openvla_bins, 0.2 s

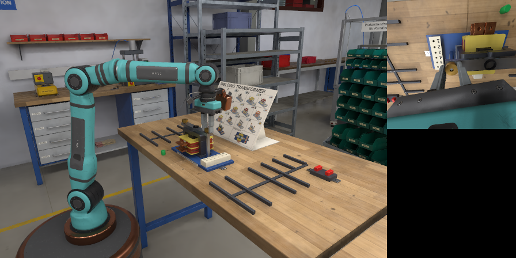R 59 -1 1123, 2 95 31, -68 -21 70, 27. Base. Camera 495, -3 -95 -31

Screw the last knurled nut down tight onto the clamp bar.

128 128 128 131 210 155 0 128 128 128
